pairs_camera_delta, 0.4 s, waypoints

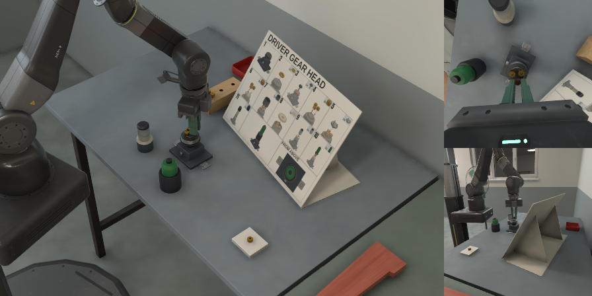R -73 -54 1753, 1 74 67, 34 -63 69, 12. Base. Camera 2022, 0 -74 -67

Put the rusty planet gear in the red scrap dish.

position x=+33 y=-99 z=+89 rotation rx=-1.1 ry=-10.5 rz=-18.1 grip=-12 | base forward=+0 left=+0 turn_left=+0.0
